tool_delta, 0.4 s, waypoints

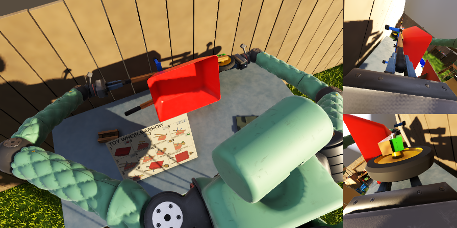R 235 1125 961, -93 0 -36, -34 33 88, 40. L -346 992 767, 94 10 33, 35 -33 -88, 20. Base. Camera 1303, -7 87 50, 100 8 0

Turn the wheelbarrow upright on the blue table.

R493479498501499552460 L482460504495500450481 B500500500
